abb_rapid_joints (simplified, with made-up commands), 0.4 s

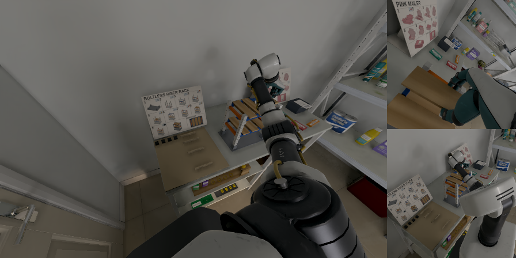R joints 39 56 67 7 -102 66, 378 -731 319, 1 -1 -100, -16 -99 1, 44, tips 15 16 124, 24 76 125, 6 76 125, -10 42 56, -22 42 51. Torso joints 457. Base. Camera 60 -51 712, 60 -37 -71, -53 -85 0
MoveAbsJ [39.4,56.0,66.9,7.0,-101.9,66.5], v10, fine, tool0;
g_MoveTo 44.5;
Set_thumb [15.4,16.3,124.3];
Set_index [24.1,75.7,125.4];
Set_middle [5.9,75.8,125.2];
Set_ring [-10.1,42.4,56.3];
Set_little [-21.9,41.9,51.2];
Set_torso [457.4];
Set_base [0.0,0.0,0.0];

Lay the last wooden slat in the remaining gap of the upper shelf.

MoveAbsJ [36.7,55.7,62.8,8.0,-97.0,68.1], v100, fine, tool0;
g_MoveTo 29.8;
Set_thumb [17.3,39.7,119.9];
Set_index [23.0,64.6,123.4];
Set_middle [5.5,64.7,122.2];
Set_ring [-10.5,41.8,56.8];
Set_little [-21.4,41.5,51.0];
